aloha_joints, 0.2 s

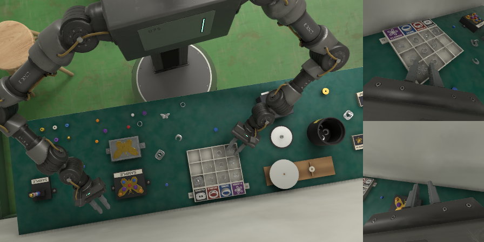R joints 41 68 -70 100 -8 -20 -102, 597 -421 145, 78 21 -59, 26 -97 0, 22. L joints 45 44 -90 100 -4 -17 -122, 517 132 49, 50 -62 -60, -78 -63 1, 26. Torso joints 842. Base. Camera 476 -79 1354, -10 3 -99, 26 97 0
[0.781, 0.770, -1.567, 1.747, -0.076, -0.300, -2.132, 0.24, 0.715, 1.179, -1.223, 1.750, -0.148, -0.352, -1.780, 0.20, 0.842, 0.000, 0.000, 0.000]

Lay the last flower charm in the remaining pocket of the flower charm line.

[0.752, 0.746, -1.573, 1.685, -0.046, -0.266, -2.160, 0.19, 0.715, 1.179, -1.223, 1.750, -0.148, -0.352, -1.780, 0.20, 0.842, 0.000, 0.000, 0.000]
